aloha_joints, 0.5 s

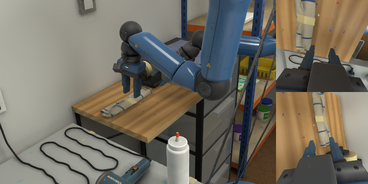R joints -40 -14 117 -9 -56 -54, 423 37 94, 63 37 -68, 74 -4 67, 40. L joints -4 0 116 0 -111 -89, 439 191 99, 9 -1 -100, -99 5 -9, 40. Torso joints 711. Base. Camera -195 931 579, 57 -69 -44, -79 -60 -7
[-0.069, 0.005, 2.029, -0.001, -1.943, -1.556, 0.43, -0.701, -0.250, 2.037, -0.153, -0.978, -0.943, 0.43, 0.711, 0.000, 0.000, 0.000]

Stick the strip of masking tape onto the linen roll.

done
